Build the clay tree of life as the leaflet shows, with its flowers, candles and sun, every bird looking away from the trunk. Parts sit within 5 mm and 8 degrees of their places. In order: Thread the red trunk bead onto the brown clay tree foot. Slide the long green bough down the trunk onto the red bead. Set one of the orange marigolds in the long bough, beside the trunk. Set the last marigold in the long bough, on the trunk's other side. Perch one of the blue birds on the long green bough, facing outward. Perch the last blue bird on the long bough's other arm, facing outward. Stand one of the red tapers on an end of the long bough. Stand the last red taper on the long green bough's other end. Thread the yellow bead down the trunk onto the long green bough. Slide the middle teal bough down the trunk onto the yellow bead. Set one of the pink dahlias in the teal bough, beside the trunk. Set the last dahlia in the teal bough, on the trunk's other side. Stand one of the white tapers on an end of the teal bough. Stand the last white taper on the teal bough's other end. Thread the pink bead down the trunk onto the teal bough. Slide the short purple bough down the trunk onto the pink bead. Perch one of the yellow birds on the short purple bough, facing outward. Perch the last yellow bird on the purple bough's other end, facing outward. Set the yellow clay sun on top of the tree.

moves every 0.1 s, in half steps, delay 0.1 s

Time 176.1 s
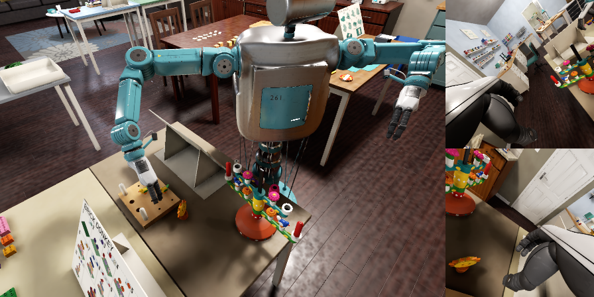C541 R434670384501600501548500412051t515514625i521580625m504580625e425591468 L629622401486597478550526583059t515490625i522416626m504416626e696596484

R426580516
R452582511
R474570505
R489552503
R497528500
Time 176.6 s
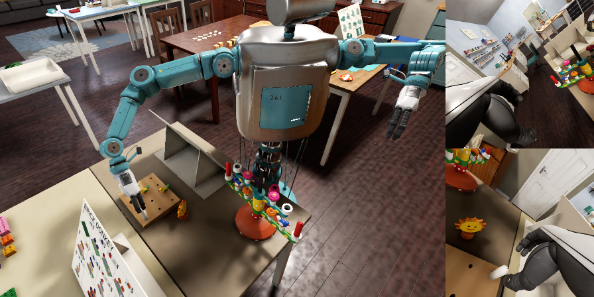C541 R417689388501600501548500412051t515514625i521580625m504580625e426608466 L629622401486597478550526583059t515490625i522416626m504416626e696596484

R500510500
hold
hold
R501518501499500501500t500505500i500495500m500495500
R503536503
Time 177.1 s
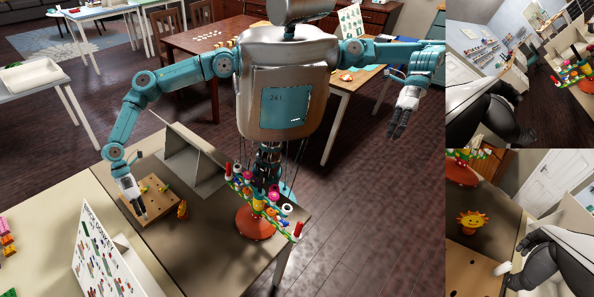C541 R417693388501600501548500412051t515514625i521580625m504580625e427611465 L629622401486597478550526583059t515490625i522416626m504416626e696596484

R503548503496500501500t500505500i500495500m500495500
R501548501494500503500t500505500i500495500m500495500
R501538501t500505500i500495500m500495500
R500522500t499505500i500495500m500495500
R500510500t499505500i500495500m500495500
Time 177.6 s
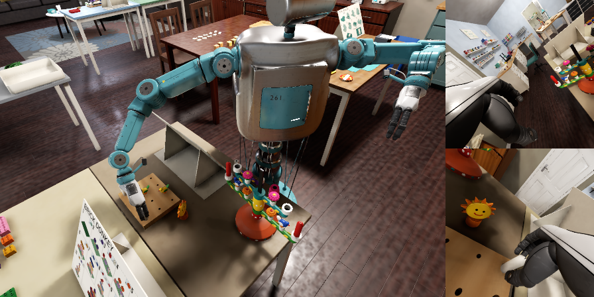C541 R417704389499600498548498412034t516522625i521571625m504571625e429619464 L629622401486597478550526583059t515490625i522416626m504416626e696596484

Rt500505499i500495500m500495500
Rt500506499i500495500m500495500
Rt500505500i500495500m500495500
Ri500495500m500495500
Rt500503500i500495500m500495500
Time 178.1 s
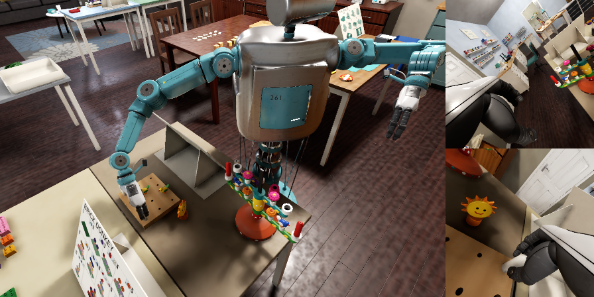C541 R417705389499600498548498412019t515529624i521563625m505563625e430620464 L629622401486597478550526583059t515490625i522416626m504416626e696596484

Rt500504500i500495500m500495500
Rt500501500m500498500
Rt500505499i500497499m500500499
Rt501510497i499495498m500499499
Rt501513496i499494497m500497498
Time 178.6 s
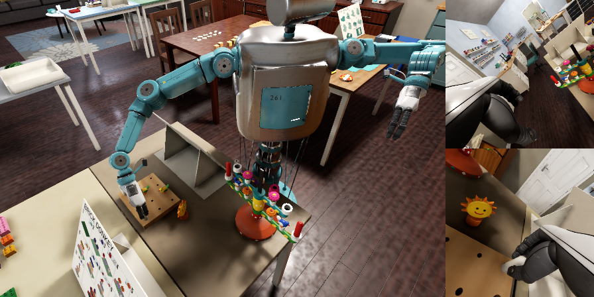C541 R417705389499600498548498412014t515530625i522559626m504560625e430620464 L629622401486597478550526583059t515490625i522416626m504416626e696596484

Rt501508498i499496498m500497499
Ri500495498
hold
hold
R501472499
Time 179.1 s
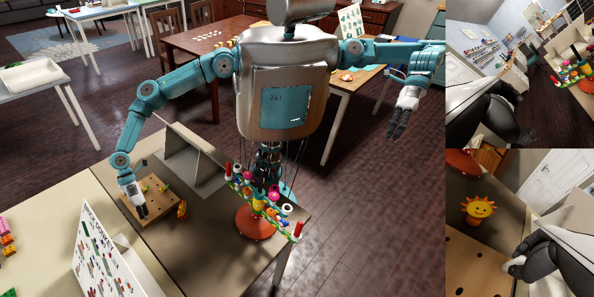C541 R417705389499600498548498412013t515532624i521560625m504560625e430620464 L629622401486597478550526583059t515490625i522416626m504416626e696596484

R510444496
R543430483
R578432471501500501500
R597434464503494503500t500508498
R602436461503490503500t500509497i499494498
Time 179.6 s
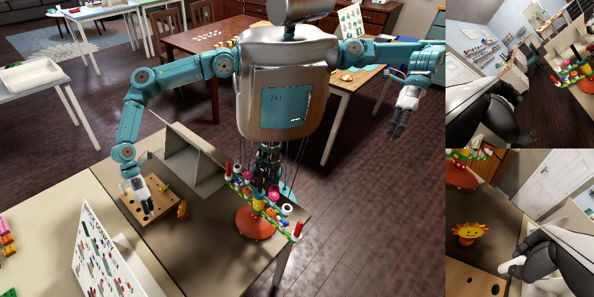C541 R428690385498600498548500412013t515532624i522559625m504560625e426608466 L629622401487597478550526583059t515490625i522416626m504416626e696596484

R602438461501488501500t501511497i499493498m500496498
R604440463501486501500t501510497
R604440466501484501500t501509497
R604442466501484501500t500507498i500495498m500497499
R605444467501484499500e520530455
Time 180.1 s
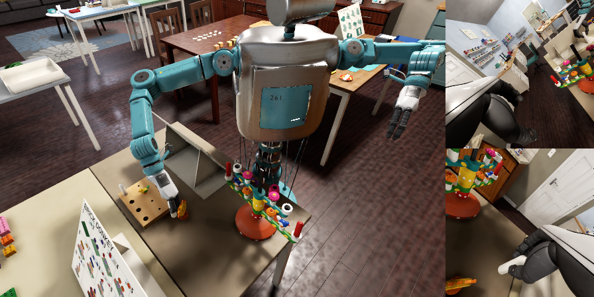C541 R453676376496600500558502419013t515532624i521559625m504560625e427609462 L629622401487597478550526583059t515490625i522416626m504416626e696596484

R606444468501484499500
R606444471500484500500i499495499
R608446473500484500500
R609448474501484499500
R611450478501486499500
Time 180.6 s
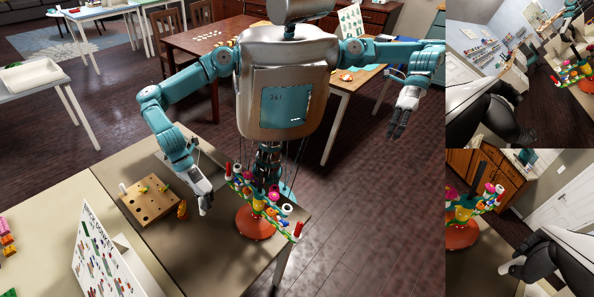C541 R483659367495600500570503429013t515532624i521559625m504560625e434617448 L629622401487597478550526583059t515490625i522416626m504416626e696595484

R612450483500486500500
R613452484499486499500
R615456486500486497500
R616458490500488497500
R619462495500492497500
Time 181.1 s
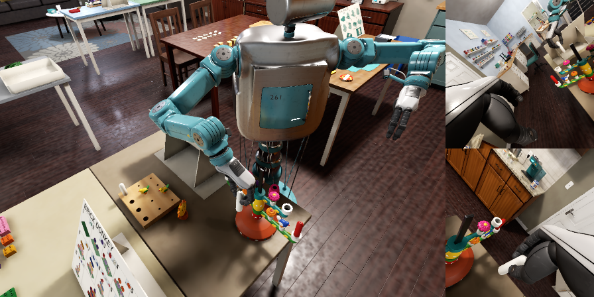C541 R513647362497600500579503438013t515532624i521559625m504560625e450621429 L629622401487597478550526583059t515490625i522416626m504416626e696595484

R620470500500496497500
R619482507499498496500
R612498511
R581518511499500496500e545508481
R547532508
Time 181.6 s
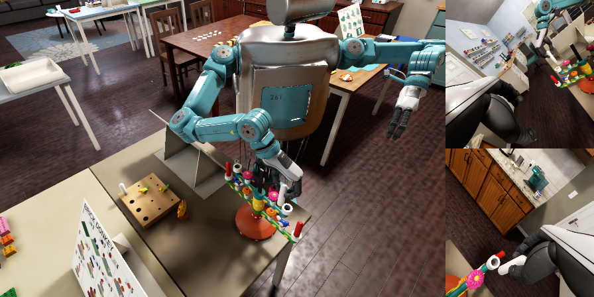C541 R544643363499600500581501441013t515532624i521559625m504560625e469621415 L629622401487597478550526583059t515490625i522416626m504416626e696595484

R518524504
R506510503
hold
hold
hold
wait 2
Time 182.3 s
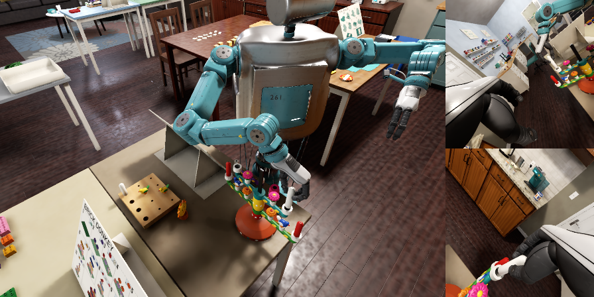C541 R548647363500600499581500441013t515532624i521559625m504560625e472623414 L629622401486597478550526583059t515490625i522416626m504416626e696595484

R500502500501500501500
R500506500
R500508500501500501500
R500510500501500501500
R500512500
R500512500
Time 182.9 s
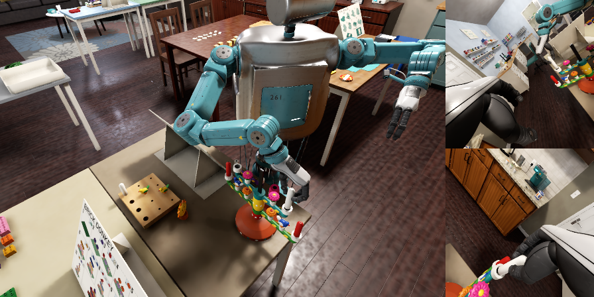C541 R548648363499600501580501441013t515532624i521559625m504560625e472624414 L629622401487597478550526583059t515490625i522416626m504416626e696595484

R499510501
R499510501
R500510500
R500512500
R500510500
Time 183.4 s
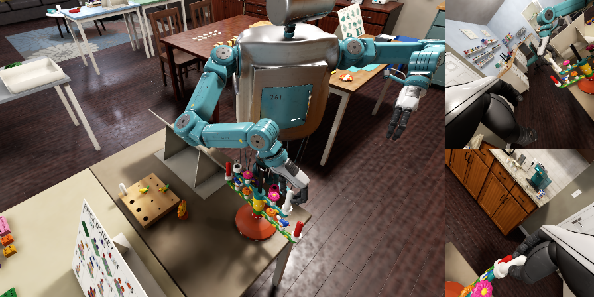C541 R547651363499600501581502441013t515532624i521559625m504560625e472625415 L629622401486597478550526583059t515490625i522416626m504416626e696595484

R500510500
R500510500
R500510500
hold
hold
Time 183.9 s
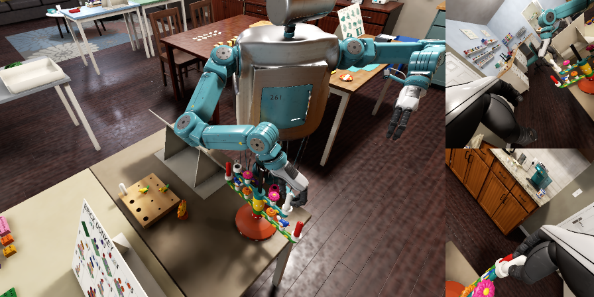C541 R548653363499600501581502441013t515532624i521559625m504560625e472626416 L629622401486597478550526583059t515490625i522416626m504416626e696595484

hold
R500498500t500504499i500497499m500498499
Rt501500500i500499500m500499500
R501496501t500499500i500501500m500501500
R501494501t500499500i500502500m500502500
R500482500t500498500i500503500m500503500
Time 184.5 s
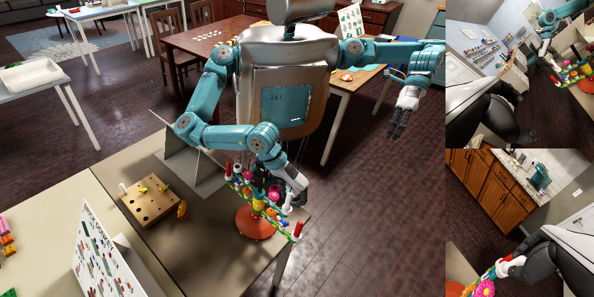C541 R548653364499600501580502441016t515530624i521560626m504561625e472626416 L629622401486597478550526583059t515490625i522416626m504416626e696596484

R499466499t500497500i500503500m500503500
R491442503t500492500i500510500m500509500
R477424508501500501500t500490500i500512500m500511500
R443430522t500493500
R411448535503500503500
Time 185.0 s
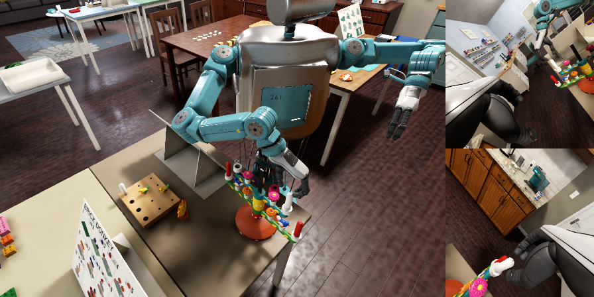C541 R544640365498600501581502441036t515521624i521572626m504572625e471621414 L629622401486597478550526583059t515490625i522416626m504416626e696595484

R388476543
R381498544504502501500
R384512544504510501500
R386518541504520501500
R389522541504528501500
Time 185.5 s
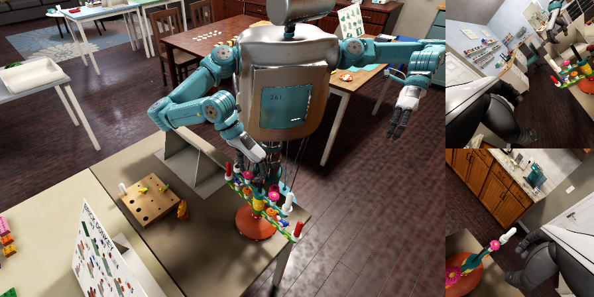C541 R515637376497600503577504437040t515520624i521574626m504574625e449618427 L629622401486597478550526583059t515490625i522416626m504416626e696595485

R391524540504534501500
R394526537503536503500
R396526537503538503500
R396526537503540500500
R398526536503540500500
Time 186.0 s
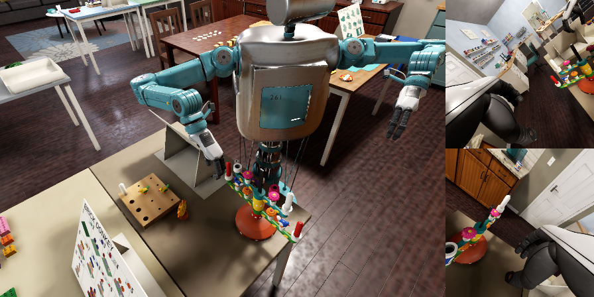C541 R490642386497600506556506418040t515520624i521574626m504574625e429608455 L629622401486597478550526583059t515490625i522416626m504416626e696595485

R401526536501542501500e484382592
R402528534501542501500e498398578
R401528533500544500500e508418565
R401528533500546500500
R402528534500546500500
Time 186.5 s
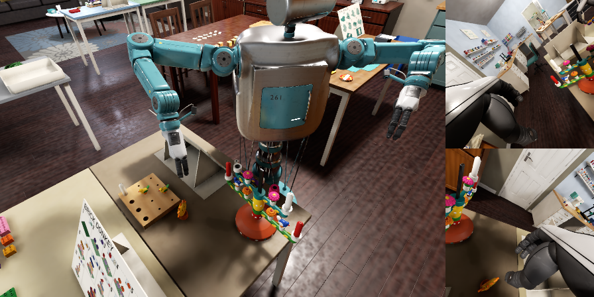C541 R461650396500600507517507402040t515520624i521574626m504574625e426581478 L629622401486597478550526583059t515490625i522416626m504416626e696596484

R405530532500546500500
R406530530500548503500
R406530530500550503500
R408530529499550501500
R411532529499550501500
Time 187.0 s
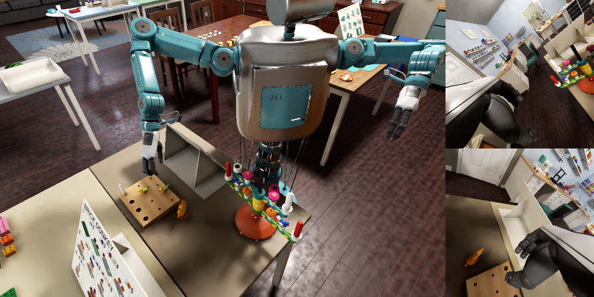C541 R436658405503600506473507404040t515520624i521574626m504574625e429572487 L629622401486597478550526583059t515490625i522416626m504416626e696596484

R413532529500552503500
R416534526500554503500
R418536525497556503500
R419536523497558503500
R422536523499558504500
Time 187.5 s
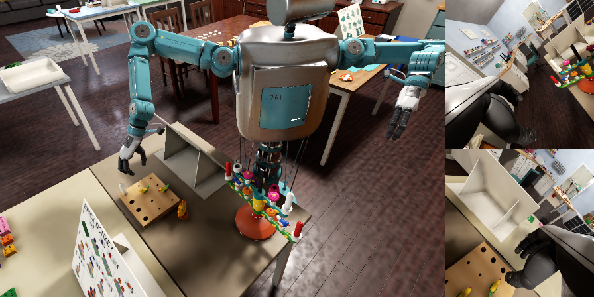C541 R414667412504600503431505428040t515520624i521574626m504574625e428575489 L629622401486597478550526583059t515490625i522416626m504416626e696596484

R426538522500560503500
R432542519500560503500
R436544518500562506500
R442548515500564506500
R450550512501564504500
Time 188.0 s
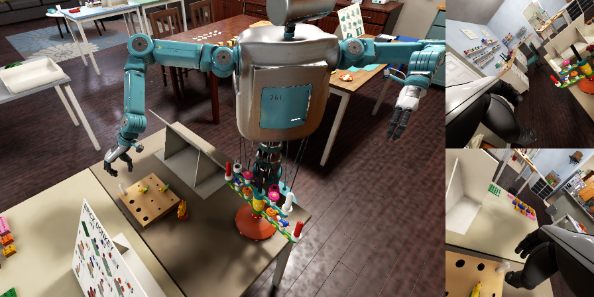C541 R395678418502600501403502476040t515520624i521574626m504574625e425584483 L629622401486597478550526583059t515490625i522416626m504416626e696596484

R462552510501562504500
R472550505500556503500
R483542503500542503500
R493532501501530501500
R499518501501516501500
